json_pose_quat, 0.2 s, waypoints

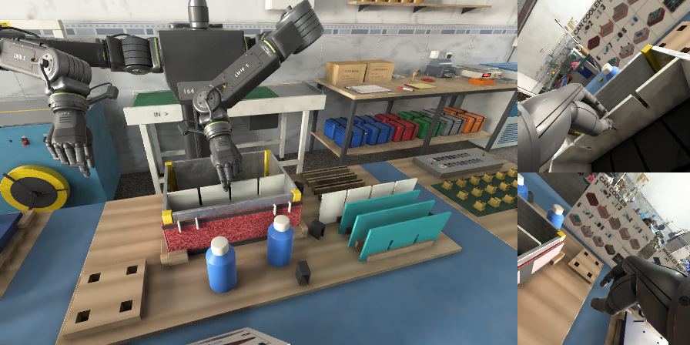R 492 -298 206, 0 0 -100, 100 -1 0, 14, tips 13 21 105, 13 57 105, 5 36 62, -8 34 56, -18 33 50. L 531 -18 134, 11 7 -99, -99 -7 -12, 0, tips 13 -32 104, 14 -45 105, 6 -38 53, -9 -36 47, -17 -33 44. Base. Camera 1034 -86 482, -82 25 -52, 28 96 1
{"right": {"position": [0.492, -0.298, 0.206], "rotation": [0.001, -0.710, -0.704, 0.002], "gripper": 0.014, "thumb": [0.013, 0.021, 0.105], "index": [0.013, 0.057, 0.105], "middle": [0.005, 0.036, 0.062], "ring": [-0.008, 0.034, 0.056], "little": [-0.018, 0.033, 0.050]}, "left": {"position": [0.531, -0.018, 0.134], "rotation": [0.063, -0.731, 0.679, -0.018], "gripper": 0.000, "thumb": [0.013, -0.032, 0.104], "index": [0.014, -0.045, 0.105], "middle": [0.006, -0.038, 0.053], "ring": [-0.009, -0.036, 0.047], "little": [-0.017, -0.033, 0.044]}, "base": [0.000, 0.000, 0.000]}

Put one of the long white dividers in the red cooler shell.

{"right": {"position": [0.493, -0.298, 0.206], "rotation": [0.001, -0.710, -0.704, 0.003], "index": [0.013, 0.058, 0.105]}, "left": {"position": [0.531, -0.019, 0.132], "rotation": [0.069, -0.725, 0.685, -0.018], "thumb": [0.015, -0.044, 0.100], "index": [0.016, -0.034, 0.101]}}
